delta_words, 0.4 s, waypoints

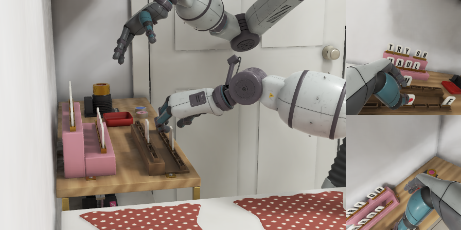R -118 221 1691, -10 65 -75, -77 43 47, 119, tips 21 -14 152, 30 130 154, 6 130 155. L -1 384 1411, -30 67 68, 94 8 34, 21, tips 21 -37 153, 30 -79 155, 6 -79 154. Base. Camera 482, 0 25 97, 100 1 0

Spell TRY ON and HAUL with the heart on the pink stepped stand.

R left 1 away 1t500500500i500500500 L left 4 down 29 away 21 tipaway 0 close 5t501495499i500503499m500501500
